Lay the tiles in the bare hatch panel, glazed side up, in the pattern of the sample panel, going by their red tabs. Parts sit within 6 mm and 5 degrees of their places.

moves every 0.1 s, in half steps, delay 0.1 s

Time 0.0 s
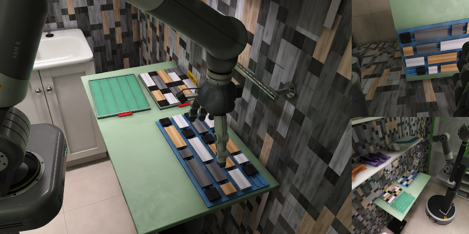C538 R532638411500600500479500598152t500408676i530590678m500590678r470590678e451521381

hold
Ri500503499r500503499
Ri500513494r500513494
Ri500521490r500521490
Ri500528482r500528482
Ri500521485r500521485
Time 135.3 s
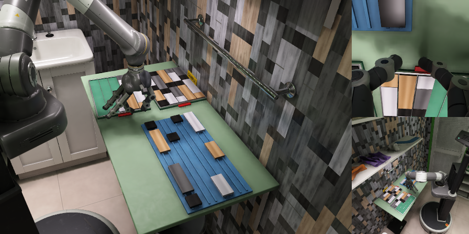C538 R472687503499600501407500463025t500474676i530624658m500523678r470622659e391562520

R556500411499498498500
R556500411500498500500
R554500412
R549500422
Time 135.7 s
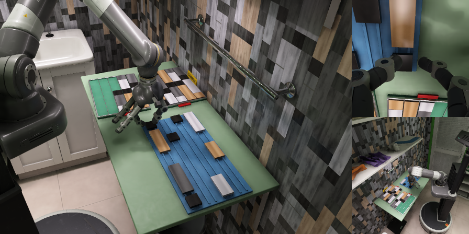C538 R485687483499600501408500461025t500474676i530624658m500523678r470622659e410561517

R541498435499498498500
R529498454
R518500473
R509500489
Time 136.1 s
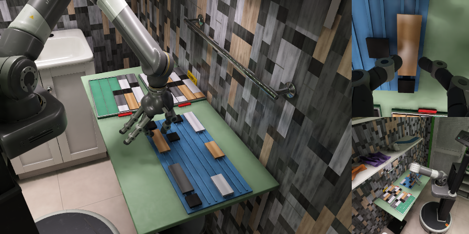C538 R493687471500600501408500460025t500474676i530624658m500523678r470622659e424560513

R503500497
hold
hold
R499514498e501516510
R497526499e506524513
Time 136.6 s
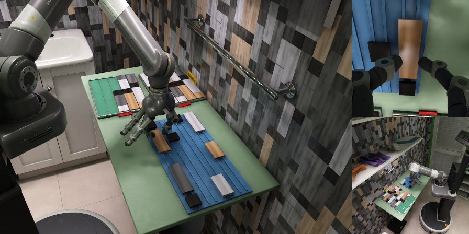C538 R494687470500600500408500460025t500474676i530624658m500523678r470622659e426561512

R498524501e507518508
R500516500t500504500m500496500r500502498e506510504
R499510498t500505500m500495500e503506503
R500504500t500505500e501502502
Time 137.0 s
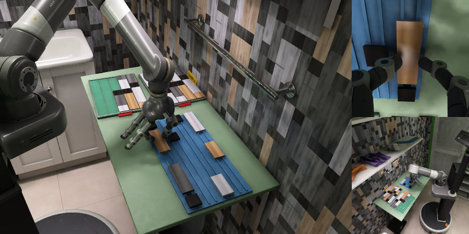C538 R494692470500600500408500461025t500475676i530624658m500523678r470622659e427565514

Rt500505500m500495500r500503497e500498500
Rt500505500m500495500
R500502500t500502499m500497499
Rt500506497i500498501m500490496r500501499
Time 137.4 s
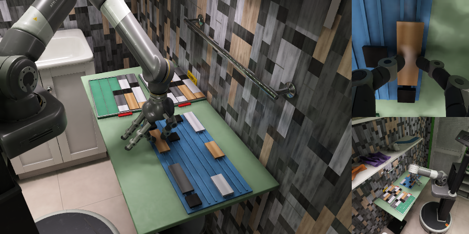C538 R494692470500600500408500461017t500479677i530624658m500519679r470621660e428565514

Rt500510495i500494505m500484493r500497502
Rt500512495i500491507m500482492r500494505
Ri500492506r500493505
R500500500i500495504r500495504
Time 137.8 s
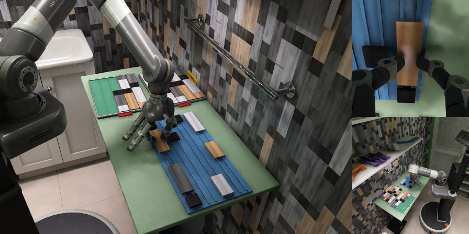C538 R493692469500600500408500461017t500479676i530613666m500519678r470614666e428565514

R500496500i500498501r500496503
R500490500r500494504
R499484503i500500499r500497502
R492480513498500501500
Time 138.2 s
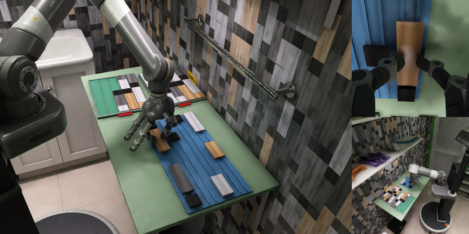C538 R493691470500600500408500461017t500479676i530605672m500519678r470608670e427564514

R484480527i500504498r500499501
R473484545
R464490561501502502500
R457496576499502503500r500500499
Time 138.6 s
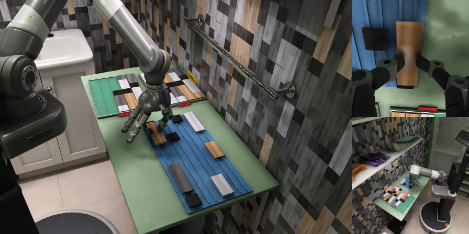C538 R489687477500600500408499461017t500479676i530607671m500519678r470607671e419562516

R452500587i500499500r500501499
R449500592499502503500r500500499
R448498590i500498501r500495503
R448500588i500495503
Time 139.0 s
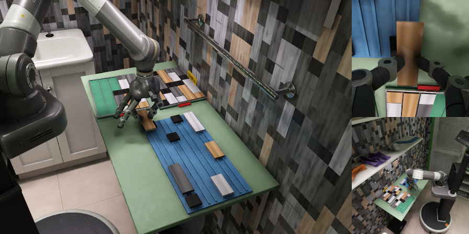C538 R478687497498600498407498462017t500479676i530606671m500519678r470606671e402563520

R448500588501500502500i500494503r500493504
R448500590499502504500
R450500589r500498501
R450500589i500497501r500498500
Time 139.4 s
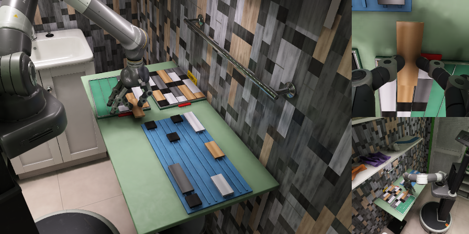C538 R466687516496600498407496463017t500479676i530600674m500519678r470599675e387565521

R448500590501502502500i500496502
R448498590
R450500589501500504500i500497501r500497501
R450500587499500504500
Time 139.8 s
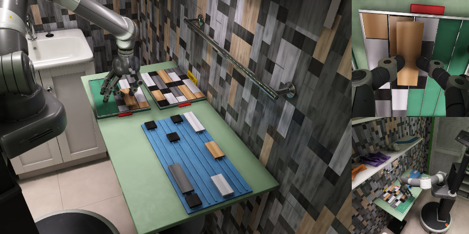C538 R455687536495600497407495464017t500479676i530596676m500519678r470598675e375569521

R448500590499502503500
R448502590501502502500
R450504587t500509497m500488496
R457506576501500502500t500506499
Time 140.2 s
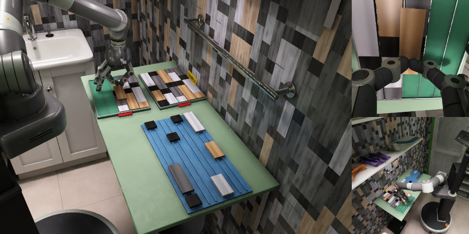C538 R443687556493600497406493466000t500487673i530595676m500506673r470595676e368574522

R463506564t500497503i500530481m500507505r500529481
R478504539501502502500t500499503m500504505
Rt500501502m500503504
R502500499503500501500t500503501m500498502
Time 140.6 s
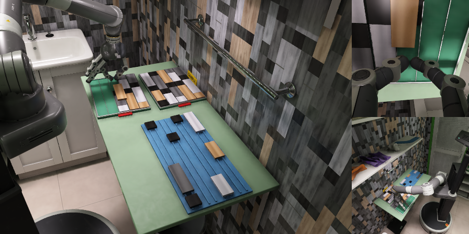C538 R436688568492600496406491466002t500485675i530620661m500511678r470619661e365579523

Rt500505500m500496500
Rt500502499m500497498
R502498495t500500499m500498498
R507492483499500498500t500495500m500504499
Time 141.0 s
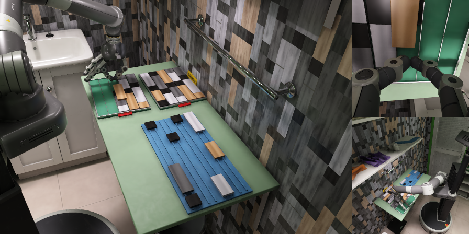C538 R437688568492600497406491466000t500488676i530624657m500509678r470624657e366579523

R514488468501500496500t500489500m500511500r500501500
R520488453502502493500t500488500m500514500
R525492445504502492500t500490500m500511501
R527496442504502492500
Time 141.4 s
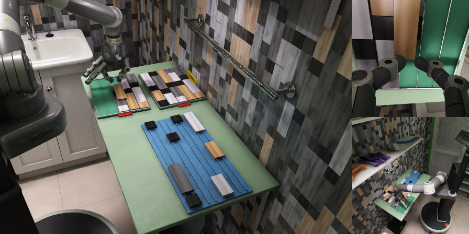C538 R440686560496600498406495467017t500479676i530624657m500519678r470626656e364576521

R522500448502502493500
R515500463501500496500m500501500
R508500480
R504500492
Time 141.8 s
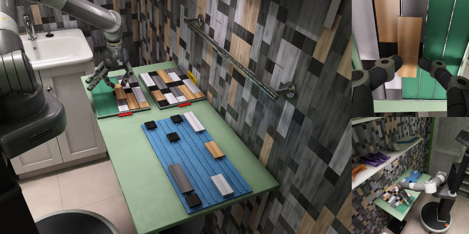C538 R445686550500600500405500467024t500475676i530624657m500523678r470625657e362572519

hold
hold
R500514500502500499500
R500526500
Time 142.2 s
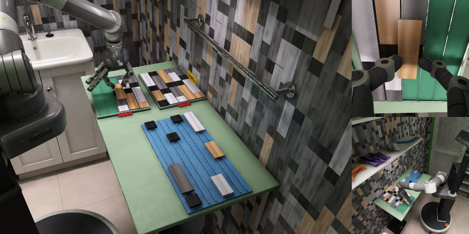C538 R445686550500600500405500467025t500475676i530624657m500523678r470625657e362572519

R500524500
R500516500t500504500m500496500
R499510498t500505500m500495500
Rm500495500
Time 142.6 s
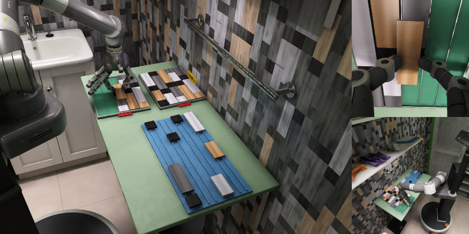C538 R445691550500600501405500467022t500476676i530624657m500522678r470625657e363575520

R500502500t500505500m500495500
Rt500500501m500494500
Rt500499500
Rt500501499m500498499
Rt500506498i500499501m500492497r500499501
Rt500511496i500495504m500486494r500495504
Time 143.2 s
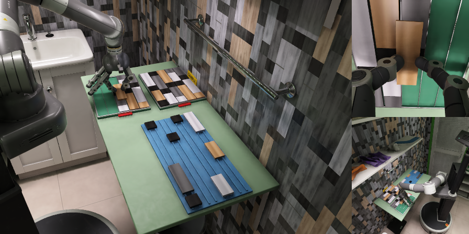C538 R445691549500600501405500467017t500478676i530624657m500518679r470625657e363575520

Rt500514495i500491507m500481492r500491508
R500500500i500492507
R500498500i500492506r500492506
R500492500i500492506r500492506
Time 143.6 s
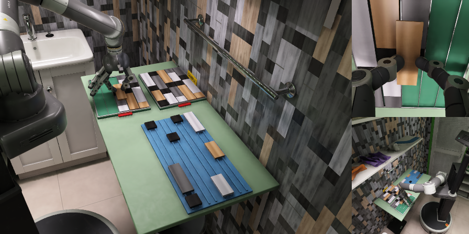C538 R445691550500600501405500467017t500478676i530617664m500518679r470617664e363575520

R499484503i500492506r500492506
R496480512498500501500i500492505r500492505
R488480527499500503500
R480486545498500505500i500498501r500498501
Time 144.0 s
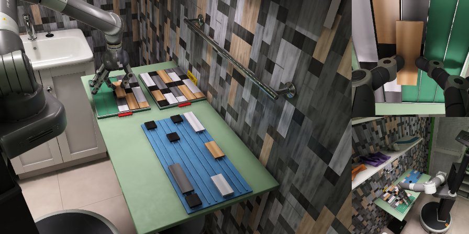C538 R444688552500600500405500467017t500478676i530607671m500518679r470607671e362574520

R474494560498498507500i500496502r500496502
R472504565496498508500i500495503r500495503
R473510562496498508500
R480510547
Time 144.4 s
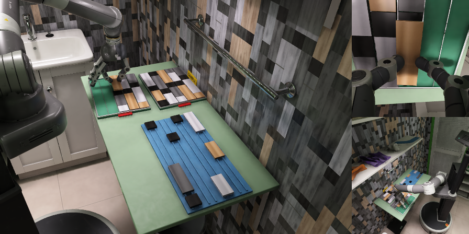C538 R438688564494600497406494466017t500478676i530602673m500518679r470602673e364576521

R487506530501500504500
R494502513
R499500503501500502500
hold
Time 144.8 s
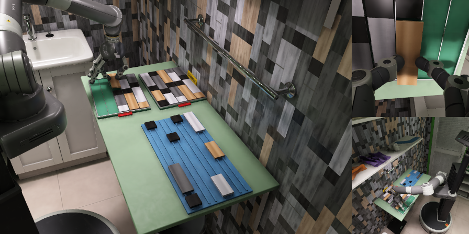C538 R435689570492600497406492466017t500478676i530600674m500518679r470601674e365579523

hold
R500508500
R499516503
R499514503
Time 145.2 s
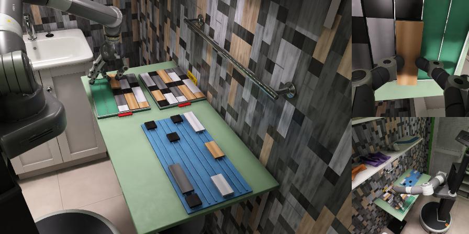C538 R435690570492600497406491466017t500478676i530600675m500518679r470601674e366579523

R501506497
R501506496
R501508497
R503506501
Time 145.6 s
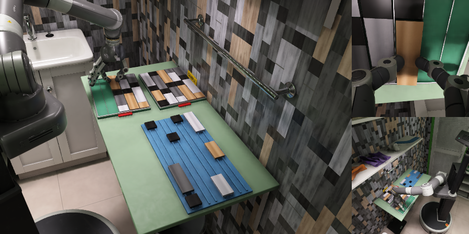C538 R435692570492600497406491466017t500478676i530600675m500518679r470601674e366581524

R503504501
R500502500502498493500
R497504497506498485500m500481492
R495504498504500488500t500509497i500506496m500486494r500506496
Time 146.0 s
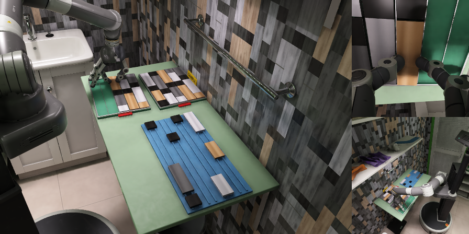C538 R435693570495600498406495466017t500479676i530600675m500519679r470601674e365582524

Rt500502499i500513492m500496498r500517489
R500502500499500498500t500497500i500522485m500503499r500518488
Rt500496500i500519486m500505500r500514490
Rt500495500i500510492m500505500r500508493
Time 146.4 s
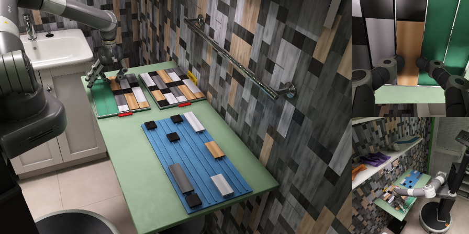C538 R435694570500600499406500466018t500478676i530616664m500519678r470616664e360583522

Rt500495500i500505496m500503500
Ri500505496r500505496
Rt500496501
R502496499t500496501i500502498
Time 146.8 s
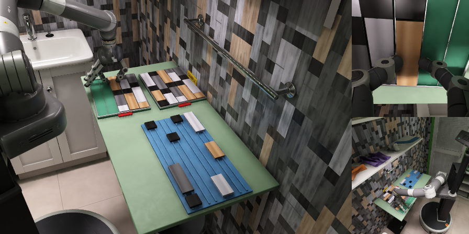C538 R435694570500600499406500466024t500476675i530623658m500523678r470619662e360583522

R503488501r500505496
R506480494i500502498
R512474481t500499500i500503497r500503497
R524474466t500501500
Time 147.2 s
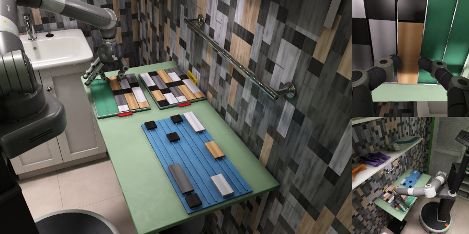C538 R436691569500600499406500465027t500473676i530622659m500523678r470624658e360581522

R537482449t500502500
R549490434e521478499
R558496423500498500500e530480502
R562498417e539478503
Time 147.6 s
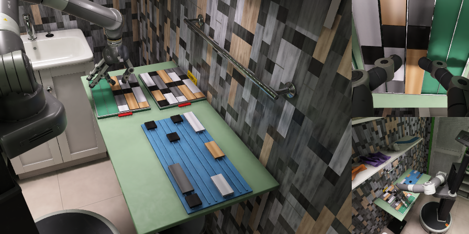C538 R445687557500600500406500465026t500474676i530622659m500523678r470625657e363575521

R563500413e544480504
R562500415e548480505
R562500415500500500500e553482505
R562500415
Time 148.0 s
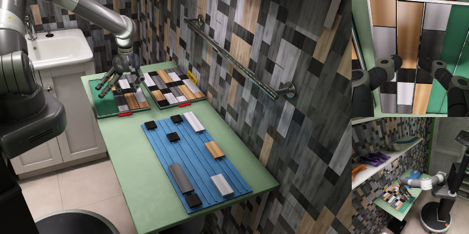C538 R459687538500600500406500465025t500475676i530622659m500523678r470625657e373570521

R564500415
R564498415
R562498417500498500500
R562500415
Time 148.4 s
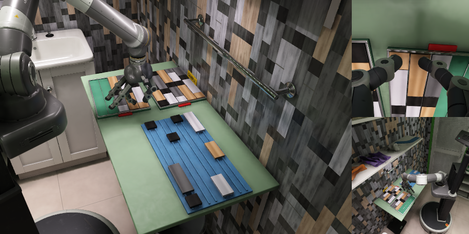C538 R473687519500600500407500464025t500475676i530622659m500523678r470625657e387567522

R562500415
R562500415
R562500415
R564500415499498498500
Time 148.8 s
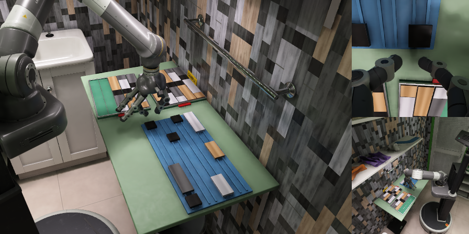C538 R487687500499600501407500463025t500475676i530622659m500523678r470625657e405564520

R564500416
R562500417
R562500415
R562500415
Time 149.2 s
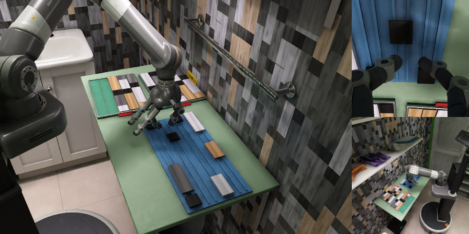C538 R501687481500600501407500462025t500475676i530622659m500523678r470625657e423564516

R562498415
R562498415500498500500
R562500415
R562500415499500498500
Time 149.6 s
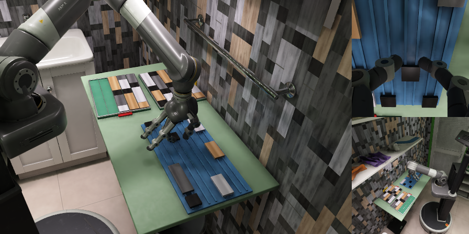C538 R515687462499600501408500462025t500475676i530622659m500523678r470625657e442566507

R562500415
R562500417
R564500416499498498500e565526448
R564500415
